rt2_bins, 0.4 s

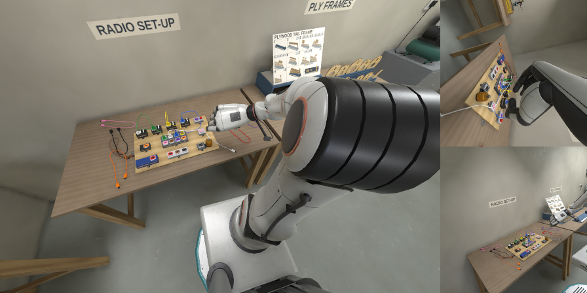R 497 28 185, 61 24 -76, -14 97 19, 8, tips 24 46 155, 25 88 157, 9 62 105, -14 57 94, -30 56 84. Base. Camera 10 138 715, 57 -14 -81, -25 -97 0

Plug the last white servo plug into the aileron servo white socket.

0 120 104 105 80 179 192 241 128 128 128 128 128 128 128 128 128 128 128 128 128 128 128 128 128 128
